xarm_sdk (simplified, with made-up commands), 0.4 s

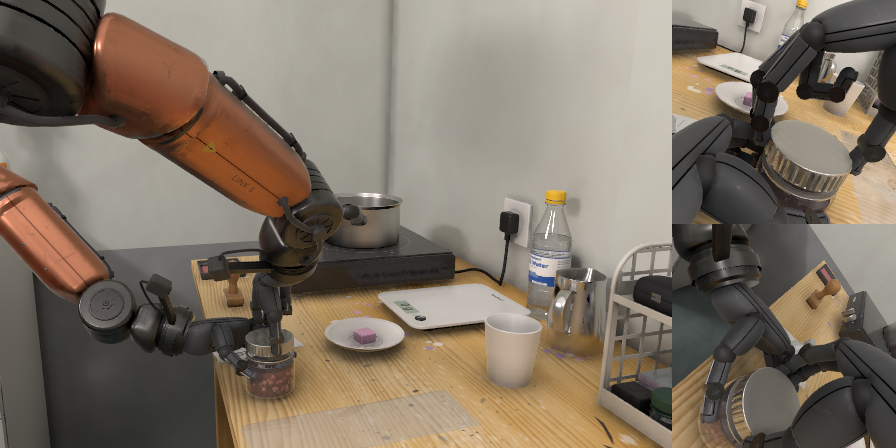R 406 -452 70, 0 0 -100, 70 71 0, 52, tips 11 7 105, 20 72 105, 5 72 105, -8 34 51. L 407 -452 33, -15 -91 -37, -99 17 -1, 54, tips 13 -6 104, 18 -71 105, 4 -73 105, -9 -72 102. Camera -155 -835 362, 87 45 -21, 46 -89 1
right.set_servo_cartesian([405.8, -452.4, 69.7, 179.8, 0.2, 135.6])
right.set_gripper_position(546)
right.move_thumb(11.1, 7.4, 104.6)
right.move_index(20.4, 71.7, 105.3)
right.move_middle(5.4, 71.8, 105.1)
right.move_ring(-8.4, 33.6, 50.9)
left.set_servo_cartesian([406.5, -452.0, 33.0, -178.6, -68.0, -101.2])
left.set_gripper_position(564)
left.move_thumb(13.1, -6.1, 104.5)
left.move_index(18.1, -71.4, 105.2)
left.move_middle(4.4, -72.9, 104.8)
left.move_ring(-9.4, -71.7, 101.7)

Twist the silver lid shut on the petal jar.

right.set_servo_cartesian([407.1, -451.3, 68.1, 179.7, 0.1, 92.2])
right.set_gripper_position(388)
right.move_thumb(15.6, 43.2, 95.7)
right.move_index(18.1, 51.2, 102.3)
right.move_middle(4.9, 53.1, 100.3)
right.move_ring(-8.4, 33.6, 49.3)
left.set_servo_cartesian([405.3, -452.0, 30.3, -178.9, -67.9, -101.0])
left.set_gripper_position(409)
left.move_thumb(14.1, -43.1, 95.5)
left.move_index(17.0, -52.6, 103.2)
left.move_middle(4.0, -60.9, 103.2)
left.move_ring(-9.6, -65.8, 101.8)
